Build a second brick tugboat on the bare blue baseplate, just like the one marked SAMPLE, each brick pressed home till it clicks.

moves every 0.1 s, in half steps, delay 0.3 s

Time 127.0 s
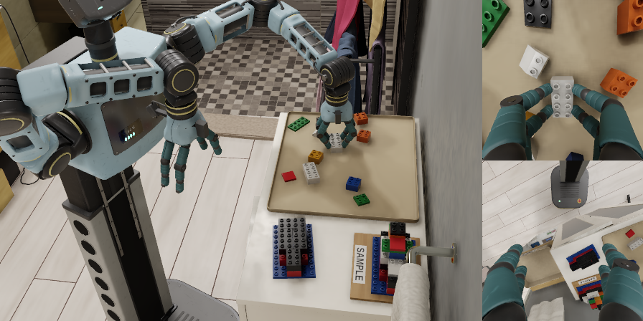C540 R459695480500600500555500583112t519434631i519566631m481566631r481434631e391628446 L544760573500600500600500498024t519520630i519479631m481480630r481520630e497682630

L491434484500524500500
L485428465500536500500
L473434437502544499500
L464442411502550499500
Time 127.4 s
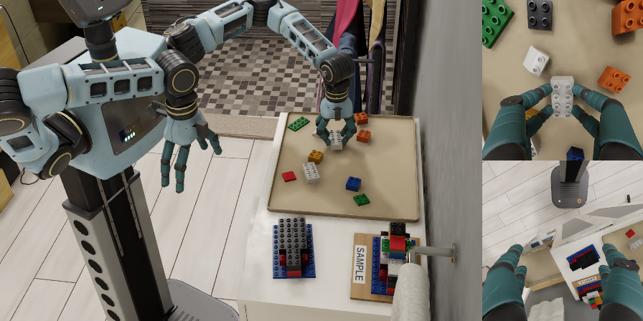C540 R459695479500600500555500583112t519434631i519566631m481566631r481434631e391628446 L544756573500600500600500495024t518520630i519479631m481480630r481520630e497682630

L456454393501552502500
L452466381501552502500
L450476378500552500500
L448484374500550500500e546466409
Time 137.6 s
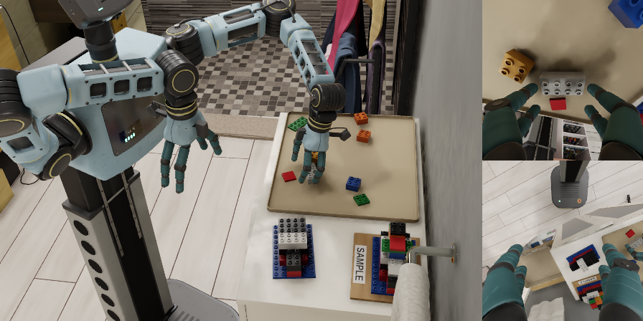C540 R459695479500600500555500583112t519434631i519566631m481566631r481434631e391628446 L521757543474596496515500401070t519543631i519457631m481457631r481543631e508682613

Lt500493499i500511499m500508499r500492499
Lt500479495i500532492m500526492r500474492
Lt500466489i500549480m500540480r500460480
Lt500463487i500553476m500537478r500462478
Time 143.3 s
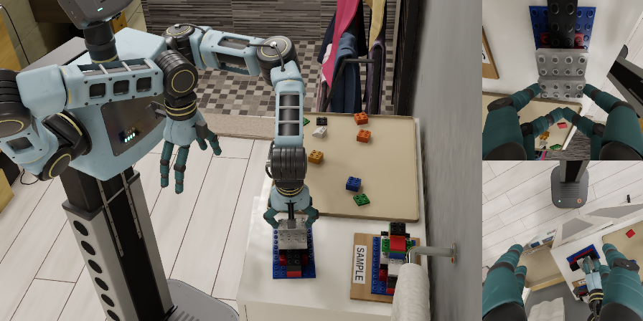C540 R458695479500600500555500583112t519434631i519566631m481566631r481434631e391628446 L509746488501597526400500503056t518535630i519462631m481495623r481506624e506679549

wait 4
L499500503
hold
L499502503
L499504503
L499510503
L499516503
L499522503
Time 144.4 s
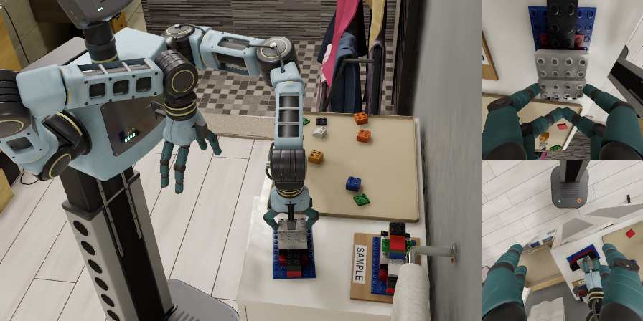C540 R458695479500600500555500583112t519434631i519566631m481566631r481434631e391628446 L509747488501597526400500503056t518535630i519462631m481495623r481506624e506679549

L498530505
L500532504500500500500
hold
hold
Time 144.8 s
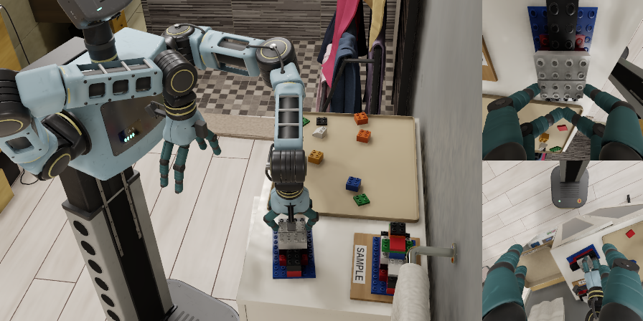C540 R458695479500600500555500583112t519434631i519566631m481566631r481434631e391628446 L508748488502597526400501503056t518535630i519462631m481495623r481506624e506680549

hold
hold
hold
hold
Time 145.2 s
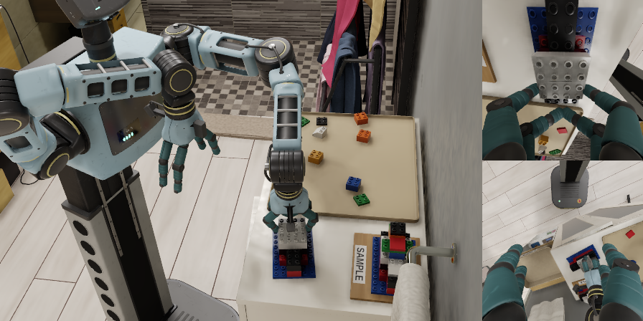C540 R458695479500600500555500583112t519434631i519566631m481566631r481434631e391628446 L508749488502597524400502503056t518534630i519462631m481495623r481506624e506680549

L502512504t500482496i500530493m500509495r500491495
L501502502t500499500i500499500m500499500r500501500
L501500502t500502500i500498500m500498500r500502500
Lt500503500i500496500m500496500r500504500
Lt500509501i500491500m500482504r500517504
Lt500513501i500488500m500471506r500528506
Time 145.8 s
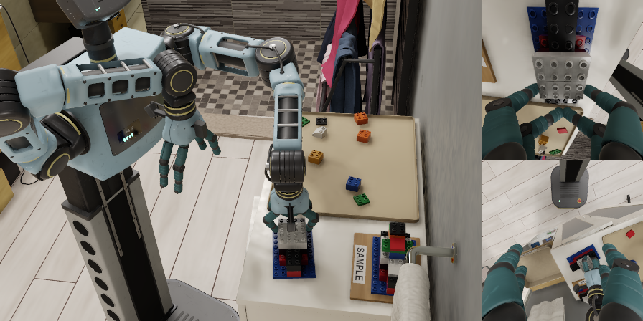C540 R458695479500600500555500583112t519434631i519566631m481566631r481434631e391628446 L508749488502597525400501503059t518536629i519460630m481494624r481507624e506681549

Lt501508501i500494500m500472506r500527505
Lt501499501i500502501m500480504r500520503
L498498501i500507500m500488501r500511501
L498498501t500496500i500506500r500506500
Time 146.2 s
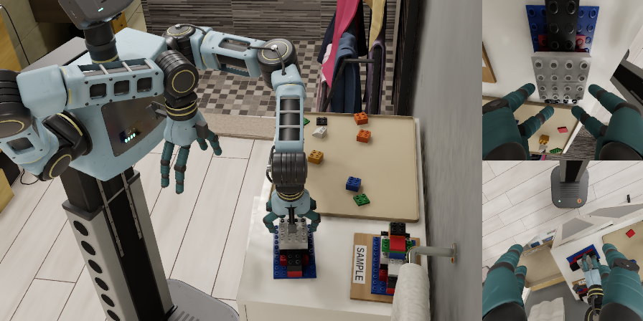C540 R459695479500600500555500583112t519434631i519566631m481566631r481434631e391628446 L509749488501597526400501503080t518547631i519451631m481474629r481527629e506681549

L498490501m500496500r500503500
L499478503r500502500
L501466506500496500500
L505458513500492500500t500494500i500507500m500507500r500493500
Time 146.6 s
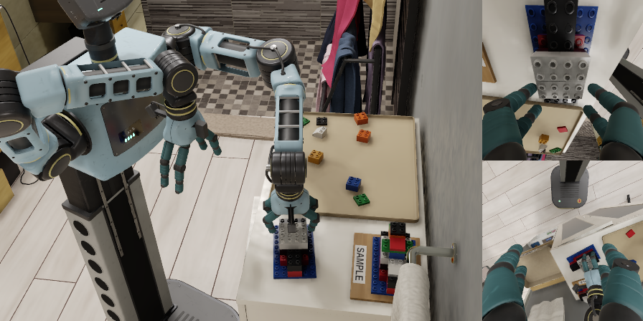C540 R459695479500600500555500583112t519434631i519566631m481566631r481434631e391628446 L509749488501597526400501503071t519543631i519456631m481459631r481541631e506680549

L516458532500484500500t500488500i500513500m500512500r500488500
L531464557500478500500t500488500i500513500m500512500r500488500
L546474583500470500500t500499500i500502500m500502500r500498500
L557482604500466500500t500490498i500515497m500515497r500485497
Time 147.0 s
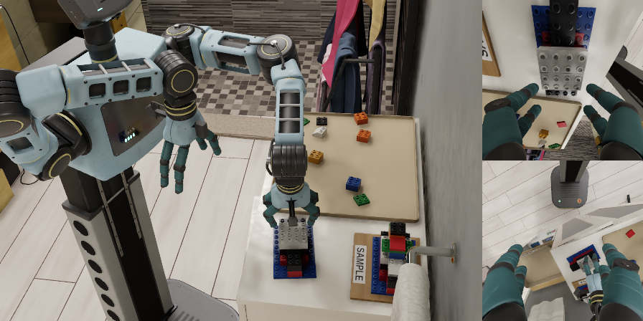C540 R458695479500600500555500583112t519434631i519566631m481566631r481434631e390628446 L509744489501597526400501500064t519540631i519460631m481461631r481539631e506678550

L565490618501462502500t500495500i500505500m500505500r500496500
L568494623501460502500t500488498i500518496m500518496r500482496e526490611
L569496625501458502500t500500501i500500501m500500501r500500501
L569498625502458499500t500503501i500496501m500496501r500504501
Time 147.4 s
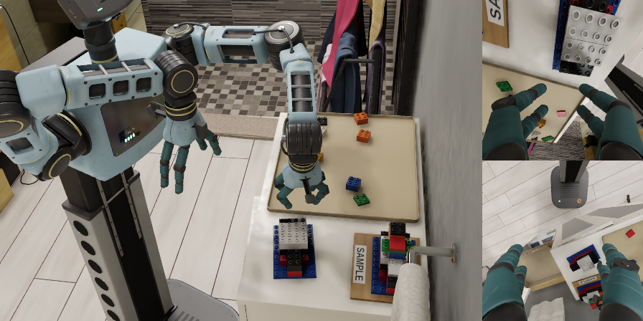C540 R458695479500600500555500583112t519434631i519566631m481566631r481434631e390628446 L515740499498597525401501487046t519531631i519469630m481470631r481530631e511676561

L569498625502458499500r500508502
L569500625502460499500t500502500
L569500625503460501500
L568500623503460501500
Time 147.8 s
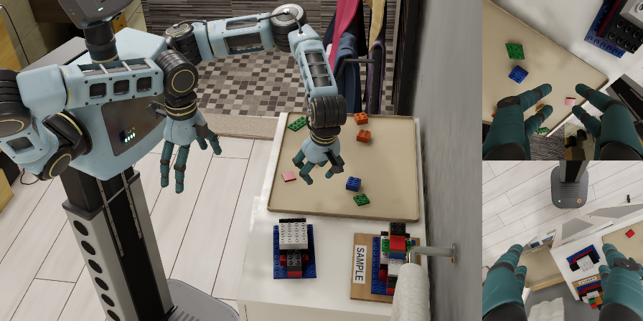C540 R459695479500600500555500583112t519434631i519566631m481566631r481434631e390628446 L527739521491597523407500462035t519527631i519475630m481476630r481524630e515674580

L568502623502460499500
L568504623502460499500
L568508623500460500500
L568512623500460500500e480506556
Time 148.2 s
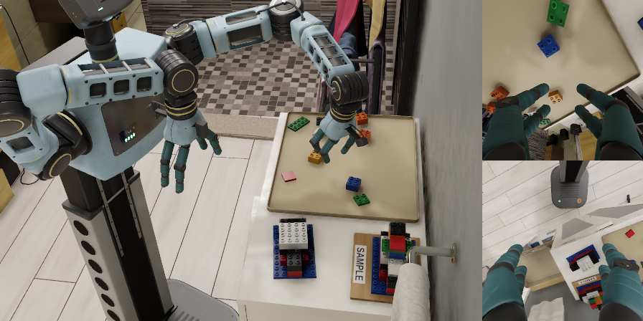C540 R459695479500600500555500583112t519434631i519566631m481566631r481434631e390628446 L537739538486597521417500445038t519528631i519473631m481473631r481527631e514676596

L564518620502460499500
L562522615502460499500
L555530603502464499500
L546536587502468499500
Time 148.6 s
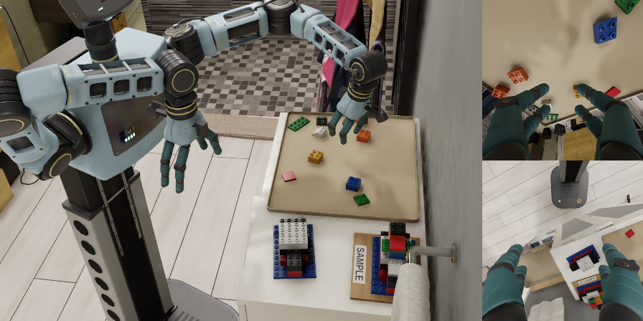C540 R459695479500600500555500583112t519434631i519566631m481566631r481434631e391628446 L550741561480597517433499426038t519528631i519473631m481473631r481527631e511678608

L534542564501476497500
L523544543501482497500
L512538523
L503528512502494499500
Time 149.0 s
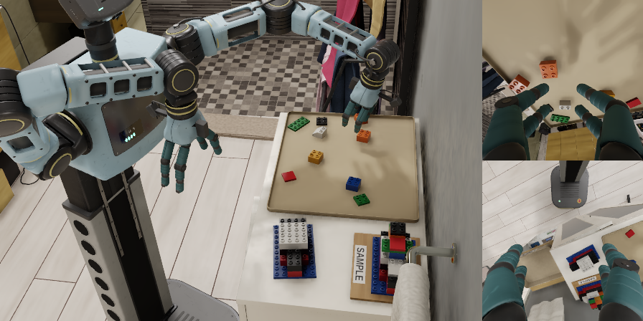C540 R459695480500600500555500583112t519434631i519566631m481566631r481434631e391628446 L559746577477596513450499414038t519528631i519473631m481473631r481527631e509680613

L499516503
hold
hold
hold
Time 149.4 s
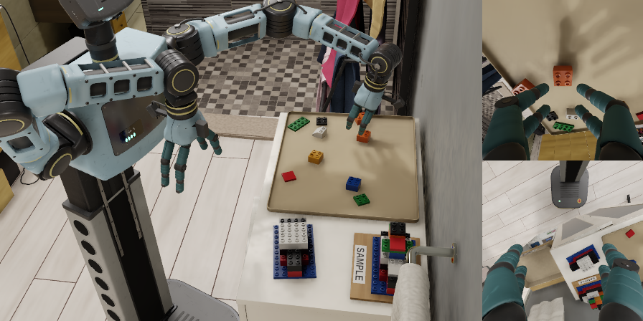C540 R459695479500600500555500583112t519434631i519566631m481566631r481434631e390628446 L561752581476596512455500411038t519528631i519473631m481473631r481527631e509682612

hold
hold
hold
L495496498
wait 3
L497508497
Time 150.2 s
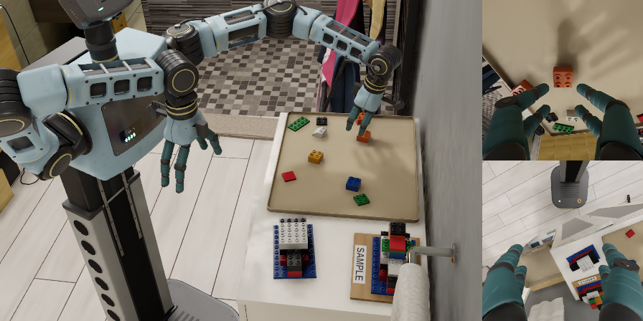C540 R459695479500600500555500583112t519434631i519566631m481566631r481434631e391628446 L561753581477596512455500411038t519528631i519473631m481473631r481527631e509683612

L497518497499498498500
L497526497
L497530499
L496524500
L497514499t500495500i500504500m500504500r500495500
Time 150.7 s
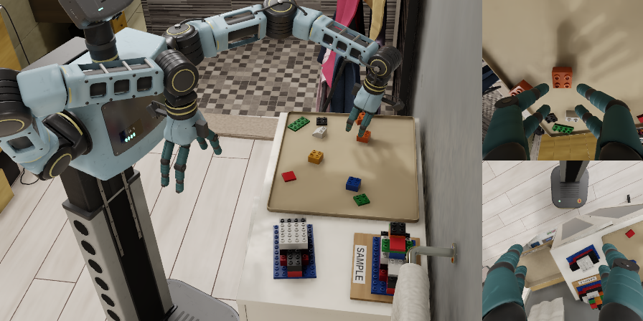C540 R459695479500600500555500583112t519434631i519566631m481566631r481434631e391628446 L561754581477597512456500410038t519528631i519473631m481473631r481527631e509683612

L497506499
L497502499i500504500m500504500r500495500
Lt500496500i500504500m500504500r500495500
L496500500t500496500i500504500m500504500r500495500
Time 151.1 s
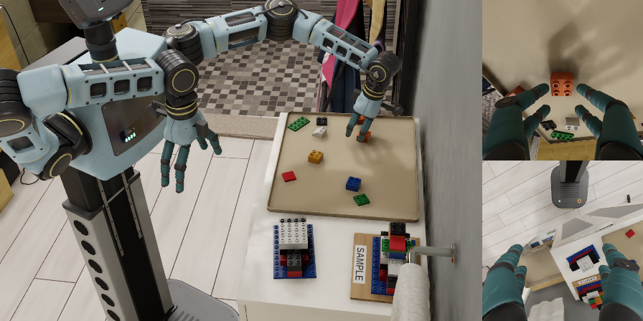C540 R459695479500600500555500583112t519434631i519566631m481566631r481434631e391628446 L561758581477597511456500410038t519527631i519473631m481473631r481527631e509684612

Lt500501500i500499500m500504500r500495500
Lt500501500m500504500r500495500
Lm500504500r500495500
Lm500504500r500495500
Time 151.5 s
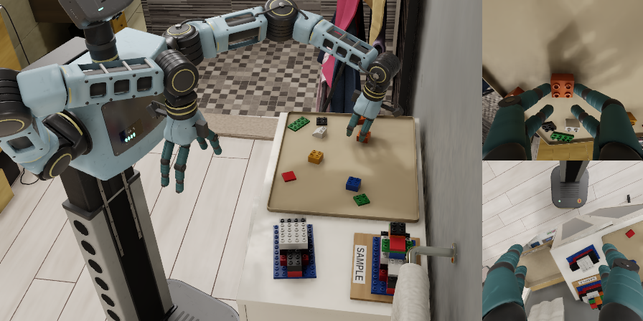C540 R459695479500600500555500583112t519434631i519566631m481566631r481434631e391628446 L561758581477597511456500410029t519522631i519477631m481479631r481520631e509684611

L497498499m500504500r500495500
Lm500504500r500495500
Lm500504500
Lm500504500
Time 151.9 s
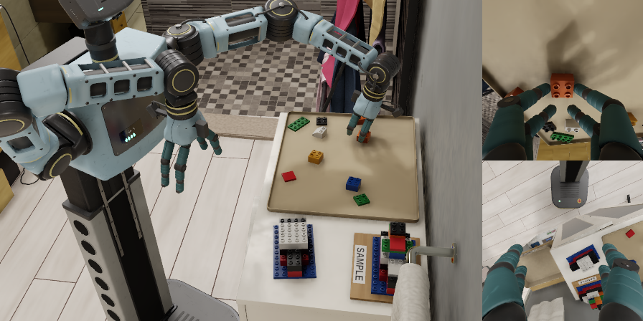C540 R459695479500600500555500583112t519434631i519566631m481566631r481434631e391628446 L561758581477597511456500410031t519523631i519476631m481483631r481515631e509684612

Lt500494499i500508499m500507498r500492497
Lt500481493i500528489m500524487r500474485
Lt500496499i500505499m500504498r500495498
Lt500485494i500524490m500519489r500482489
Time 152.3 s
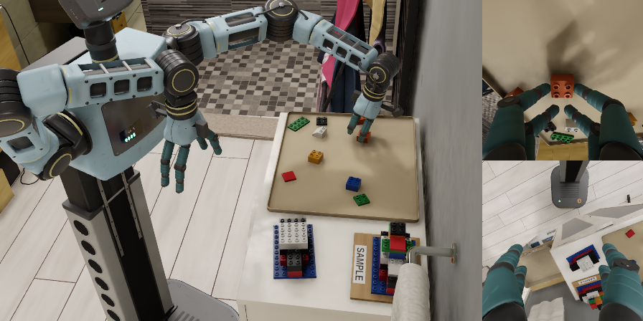C540 R459695479500600500555500583112t519434631i519566631m481566631r481434631e391628446 L561758581477597511456500410031t519523631i519475631m481488631r481510631e509684611

L496492500t500474487i500540477m500533475r500468475
L496482500t500469483i500546470m500539468r500463467
L496464500500504500500
L497442497500508500500i500546469m500538468
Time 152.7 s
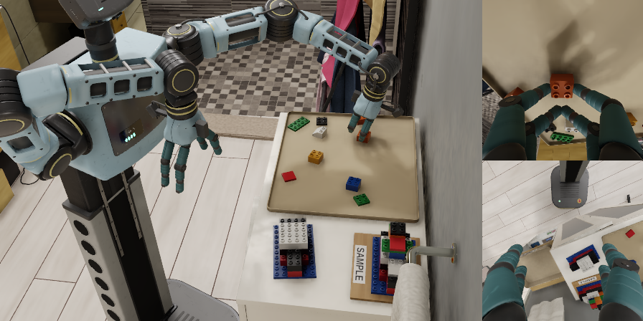C540 R459695479500600500555500583112t519434631i519566631m481566631r481434631e391628446 L561758581477597511456500410026t519520630i519478631m481493629r481504629e509684611

L489424485500514500500
L478418468500520500500
L460420443500528500500
L446432419501536502500e504472485
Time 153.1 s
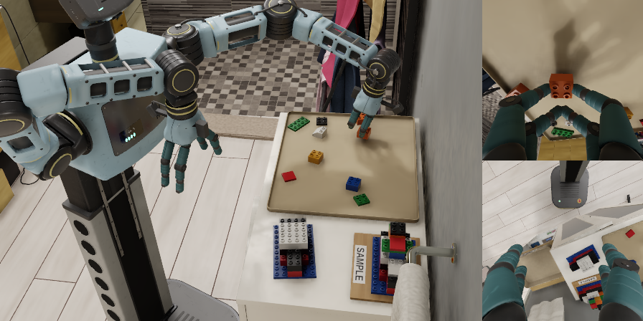C540 R459695479500600500555500583112t519434631i519566631m481566631r481434631e391628446 L561754580477597512455500411024t519518629i519478630m481494629r481503628e509683612

L433444398501542502500e509472475
L425458386501544502500
L421470381500544500500
L420480378500544500500
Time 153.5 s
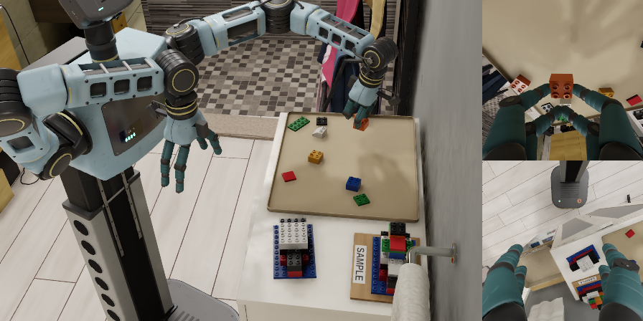C540 R459695480500600500555500583112t519434631i519566631m481566631r481434631e391628446 L556742573480597515443500418024t519518629i519478630m481494629r481503628e508679613

L419486376498546501500
L417492377499546503500
L417496377499546503500e517484412
L416498375500544500500
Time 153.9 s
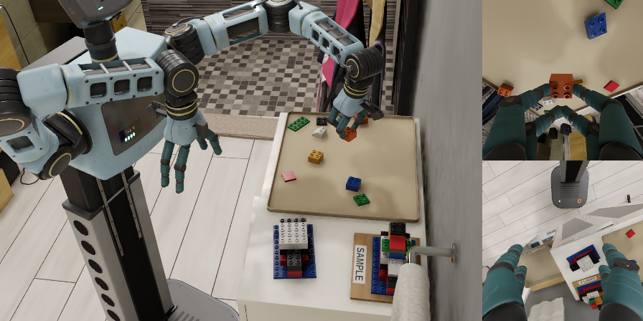C540 R459695479500600500555500583112t519434631i519566631m481566631r481434631e391628446 L545736555484597520424501435024t519518629i519478630m481494629r481503628e511676607

L416498375500544500500
L416498375498544501500
L418500379498546501500
L419502380498546501500
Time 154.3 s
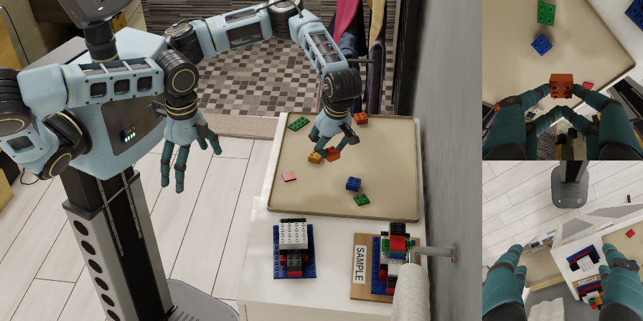C540 R459695479500600500555500583112t519434631i519566631m481566631r481434631e391628446 L533735535489597524410501456024t519518629i519478630m481494629r481503628e514674594

L424506387498542501500
L430510397498538501500t500471485i500546468
L441516412498532501500
L454522433498524501500
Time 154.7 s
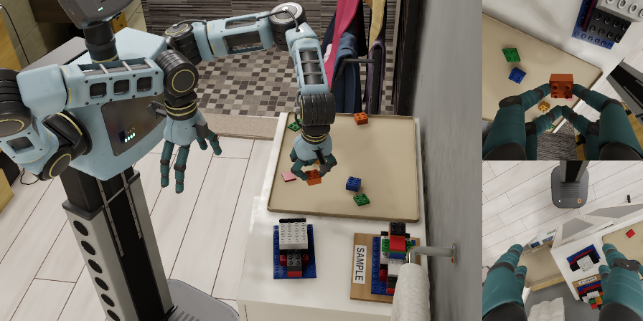C540 R459695479500600500555500583112t519434631i519566631m481566631r481434631e391628446 L522735517495596526403501477024t519518629i519478630m481494629r481503628e514673576

L468524455498516501500
L481524476
L492520491
L497512499499502498500
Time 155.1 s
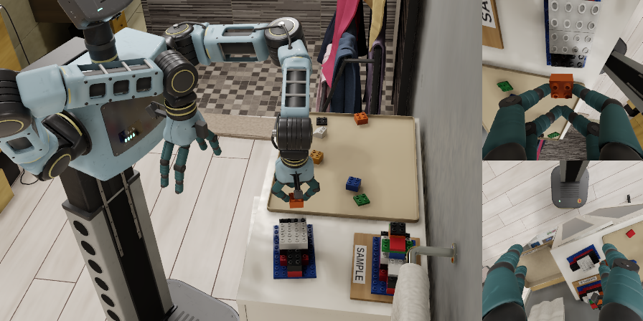C540 R458695479500600500555500583112t519434631i519566631m481566631r481434631e391628446 L511737499500596526400500499024t519518629i519478630m481494629r481503628e511674561

hold
hold
L498498501
hold
